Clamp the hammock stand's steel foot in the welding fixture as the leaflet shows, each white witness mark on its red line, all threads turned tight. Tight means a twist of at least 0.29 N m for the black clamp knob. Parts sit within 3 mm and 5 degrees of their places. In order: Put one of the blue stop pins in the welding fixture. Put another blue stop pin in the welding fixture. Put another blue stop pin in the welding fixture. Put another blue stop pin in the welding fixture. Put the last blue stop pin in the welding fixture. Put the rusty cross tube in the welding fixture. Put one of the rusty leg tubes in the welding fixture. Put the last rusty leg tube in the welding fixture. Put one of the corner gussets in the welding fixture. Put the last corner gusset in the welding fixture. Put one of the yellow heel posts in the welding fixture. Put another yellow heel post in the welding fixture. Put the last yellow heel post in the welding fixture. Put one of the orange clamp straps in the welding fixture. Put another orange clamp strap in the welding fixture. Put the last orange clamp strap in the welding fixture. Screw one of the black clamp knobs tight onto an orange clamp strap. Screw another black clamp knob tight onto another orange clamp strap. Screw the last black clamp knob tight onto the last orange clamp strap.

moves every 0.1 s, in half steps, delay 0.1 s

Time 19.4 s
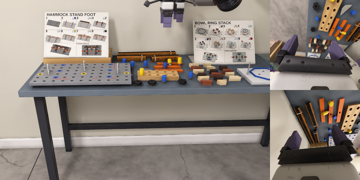C526 R570578668500600500504500400094e647531696 L540566573500600500496500600094e588523508

hold
R500486500
R500462500
R499436502
R500418500
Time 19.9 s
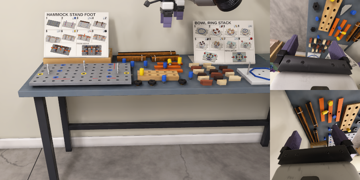C526 R570570668500600500504500400094e646530698 L540566573500600500496500600094e588523508

R500424500e482488522
R496438503e477480533
R489454517e479478534
R493492510502500501500 B500500500
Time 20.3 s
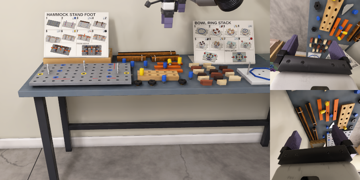C526 R572563666501600499503499400094e645529699 L540567572500600499497501600094e588524508

hold
R492492512
hold
hold
R494496508502500501500e502504492
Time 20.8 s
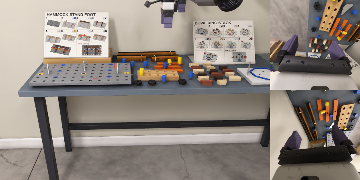C526 R572563665501600499503499400094e645529699 L540567572500600500496500600094e588524508

Re504510482
R498498504500500500500e506512479
Re507510481
hold
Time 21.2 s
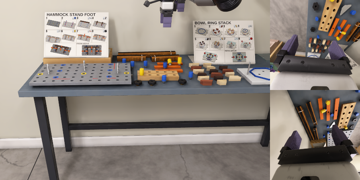C526 R571562666501600499503499400094e645531696 L540566573500600500496500600094e588524508

hold
hold
hold
B500500501
B502500505
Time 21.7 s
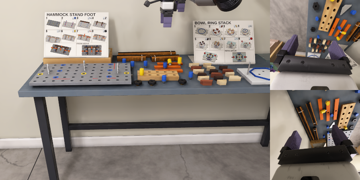C526 R571562667501600499503499400094e646532695 L540566573500600500496500600094e588523508

B504500511
B505500518
B507500524
B510500530
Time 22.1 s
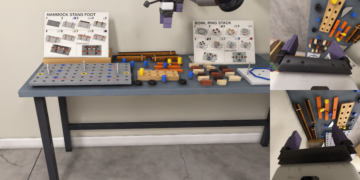C526 R565562662501600499508499400094e639531694 L539566568500600500491500600094e590523505

B512499536
B514499542
B516499547
B519497553
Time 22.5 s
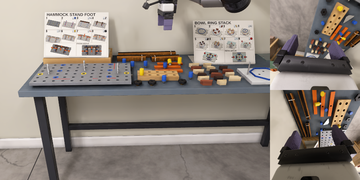C526 R551562651501600499520499402094e620531692 L536566554500600500479500598094e595523498

B521496557
B523496562
B525494566
L500500500 B527491570
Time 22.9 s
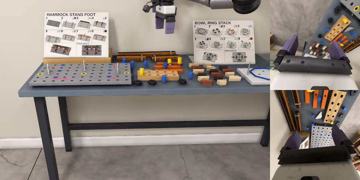C526 R534562635501600499536499407094e599531688 L534566537500600500464500593094e601523492

B529489574
B530487577
B531485579
B532482582
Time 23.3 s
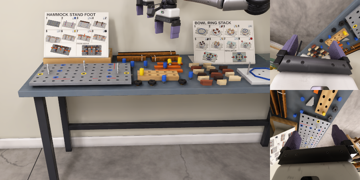C526 R510562608501600500558499419094e556532673 L535566513500600500442500581094e612523485

B532479584
B531477585
B530475585
B528473586
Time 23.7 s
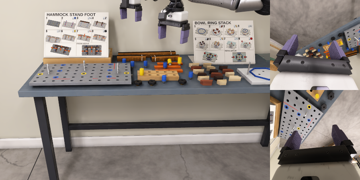C526 R492562579501600500577499436094e520532654 L540566494500600500423500564094e622523486

B526471585
B524469585
B522468584
B519469582
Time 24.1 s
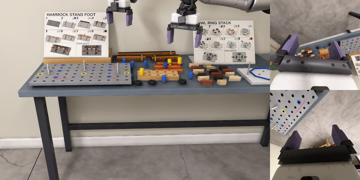C526 R480562551501600500591499458094e489532630 L549566481500600500409500542094e630523494

B516469580
B513469578
B511471575
B509473571
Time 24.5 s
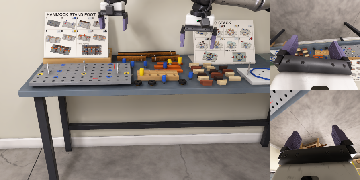C526 R477562527501600501598499480094e467532606 L560566475500600500402500520094e636523507

B506474568
B504475564
B503478560
B502480555
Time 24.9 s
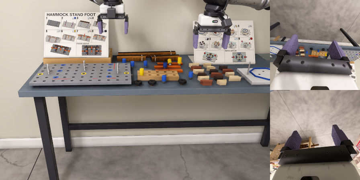C526 R480562509501600501600499500094e454532585 L572566474500600500400500500094e639523521

B501483549
B500485544
B500488538
B500490532
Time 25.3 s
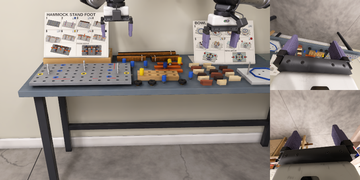C526 R484562500501600501599499512094e449532573 L579566476500600500401500488094e640523529

B499492527
B499493521
B499495514
B499498507
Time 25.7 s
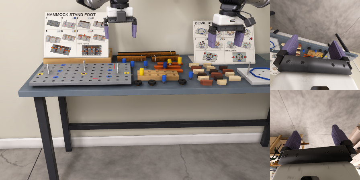C526 R487562494501600501598499520094e447532564 L584566478500600500402500480094e641523537

hold
hold
hold
hold
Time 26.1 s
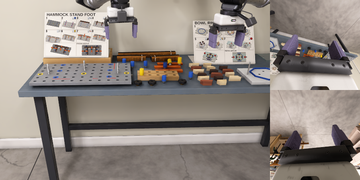C526 R487562494501600501598499520094e447531563 L584566479500600500402500480094e641523538

hold
hold
R500506500 L500506500
R500516500e500516500 L500516500e500516500
R500530500e500532500 L500530500e500532500
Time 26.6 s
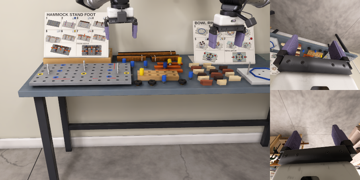C526 R487563494501600501598499520094e447532563 L585567479500600500402500480094e641523538

R500540500e500542500 L499540502e500542500
R500548500e499542502 L500548500e499544502
R500552500e501542503 L500552500e499544502
R500546500e501542503 L500546500e500542500
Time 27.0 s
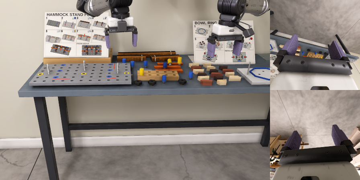C526 R487574494501600501598499520094e447542564 L585578479500600500402500480094e641534538

R500540500e500542500 L500540500e500542500
R500540500e500542500 L500540500e500542500
R500542500e500542500 L500542500e500542500
R500542500e500542500 L500542500e500542500
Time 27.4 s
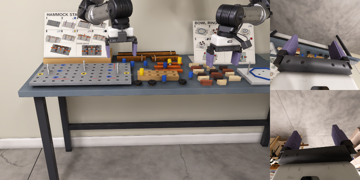C526 R487583494501600501598499520094e447551564 L584587479500600500402500480094e641543538

R500540500e500542500 L500540500e500542500
R500540500e498540499 L500540500e500542500
R500542500e500540500 L500542500e500542500
R500542500e500542500 L500542500e500540500
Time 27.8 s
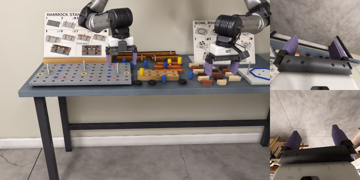C526 R487592494501600501598499520094e447560564 L585596479500600500402500480094e641552538

R500540500e500542500 L500540500e501540498
R500540500e500542500 L500540500e500540500
R500538500e500540500 L500538500e500540500
R500530500e499540497 L500530500e501538498
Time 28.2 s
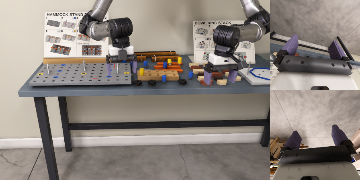C526 R487601494501600501598499520094e447569564 L584605479500600500402500480094e641561538

R500516500e497528496 L500516500e504526497
hold
hold
hold
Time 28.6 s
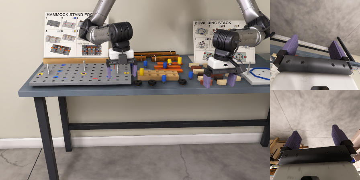C526 R487603494501600501598499520094e447572563 L584607479500600500402500480094e641564538

hold
hold
R514502522500504500460
R530502548500506500460
R546504574500510500460
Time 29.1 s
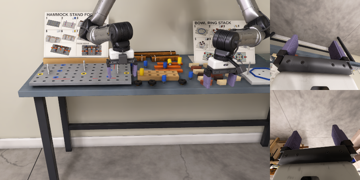C526 R489603497501600501598499518094e448573567 L584607479500600500402500480094e641564538

R554506585500512500500
R558506591500512500500
R559504594500514500460
R560504596500514500464
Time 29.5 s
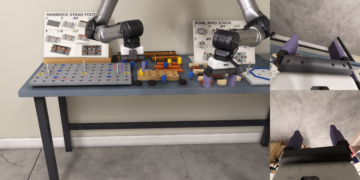C526 R501604515500600500600500510074e455574582 L584607479500600500402500480094e641564538

R560504595500512500500
R559504594500512500500
R559504594500514500500
R558506595502514501500
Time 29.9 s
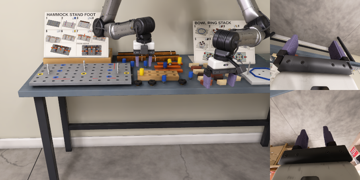C526 R514605536500600500600500500043e463572599 L584607479500600500402500480094e641564538

R559506594502514501500
R559506594500512500500
R559508594500512500500
R559516594500514500500
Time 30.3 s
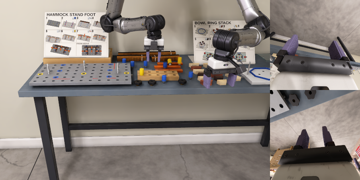C526 R527606556500600500599500490043e471566615 L584607479500600500402500480094e641564538

R557524588501514498500
R550542580501510498500
R541558567500508500500e514482527
R526558542500506500500e507496508
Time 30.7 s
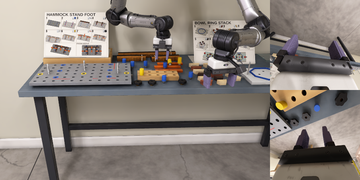C526 R539613574500600500598500481043e476560625 L584607479500600500402500480094e641564538

R513548520
R503528504
hold
hold
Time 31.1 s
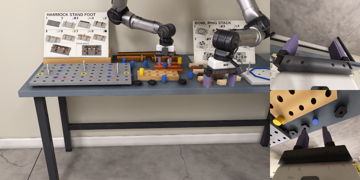C526 R542621578500600500598500479043e477560625 L584607479500600500402500480094e641564538

hold
R500516500
R500532500
R500544500
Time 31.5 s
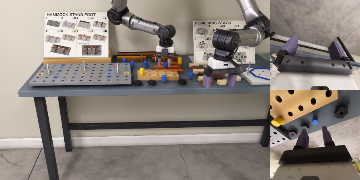C526 R542625578500600500598500479043e477561624 L584607479500600500402500480094e641564538

R501550498
R500548500
R500544500
R500542500
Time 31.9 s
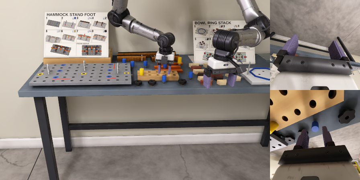C526 R542634578500600500598500479043e477563622 L584607479500600500402500480094e641564538

R500542500
R500532500e498510486
R500518500
hold
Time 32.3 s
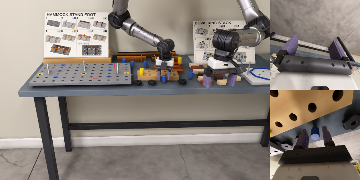C526 R542642578500600500598500479043e478566619 L584607479500600500402500480094e641564538

hold
R500500500500500500460
R500500500500500500460
R500500500500500500460
hold
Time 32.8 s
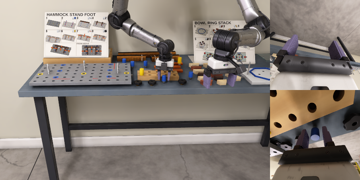C526 R542642578500600500598500479033e478566619 L584607479500600500402500480094e641564538

R500500500500500500467
hold
R500496500
R497474501
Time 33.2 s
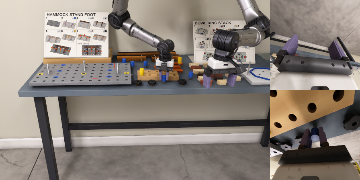C526 R542642578500600500598500479024e478566619 L584607479500600500402500480094e641564538

R493448505
R473428518
R451420532
R430436546e423440533
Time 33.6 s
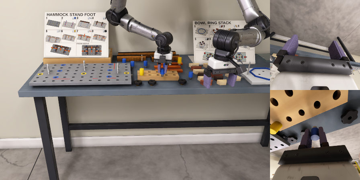C526 R538630581500600500598500479024e475561623 L585607479500600500402500480094e641564538

R417458555e407434521
R409476558e385442490
R406490559e372454457
R405498560e373460433
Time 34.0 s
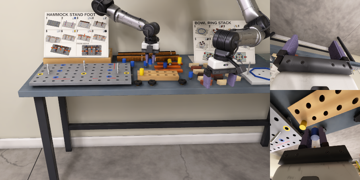C526 R518622594500600500598500479024e447546624 L584607479500600500402500480094e641564538

R405500560e384460423
R405500560e399460419
R405500560e416462418
R407500561e430466421
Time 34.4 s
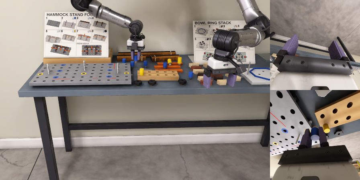C526 R497622608500600500598500479024e425537607 L584607479500600500402500480094e641564538

R407500561e443470425
R405500560e455472433
R405502560e467476446
R407506561e474476463
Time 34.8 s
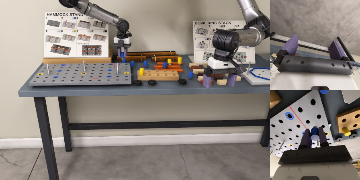C526 R477622621500600500598500479024e415531593 L584607479500600500402500480094e641564538

R414508556e482476482
R433512545e491484496
R456516530
R479510514
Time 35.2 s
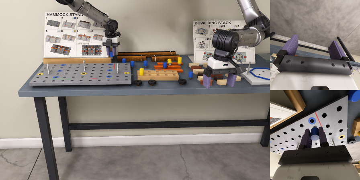C526 R463624631500600500598500479024e412528591 L584607479500600500402500480094e641564538

hold
R500500500
hold
R502504501
R501526498
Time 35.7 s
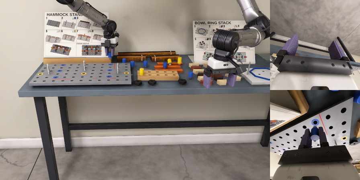C526 R462625632500600500598500479024e412528592 L585607479500600500402500480094e641564538

R501546498
R501538498
R503520499
R498512499
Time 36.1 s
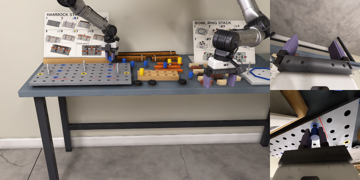C526 R462633632500600500598500479024e415532593 L585607479500600500402500480094e641564538

R500516500
R502522501
R500524500
R500514500
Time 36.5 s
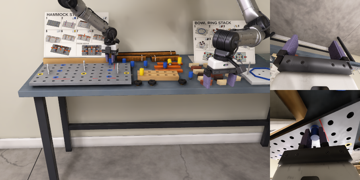C526 R462637632500600500598500479024e417534594 L584607479500600500402500480094e641564538

hold
hold
R500502500500500500513
hold
hold
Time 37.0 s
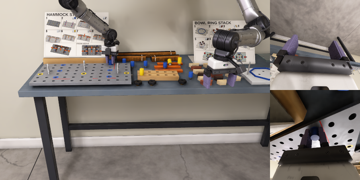C526 R462638632500600500598500479027e417534594 L584607479500600500402500480094e641564538

hold
hold
R500500500
R500488500
R500464500
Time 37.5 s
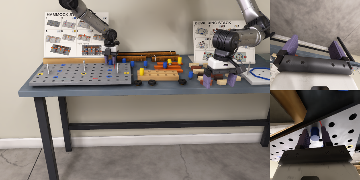C526 R462638632500600500598500479037e416534594 L584607479500600500402500480094e641564538

R507448508500494500506
R521444521500484500500e493486501
R537458534500474500500
R546480538498468499500
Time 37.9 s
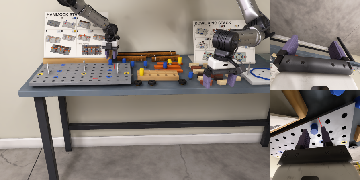C526 R465627635500600500599500486043e415531595 L584607479500600500402500480094e641564538

R549494544498466499500
R550498547500464500500
R549506544500464500500
R549516542500466500500
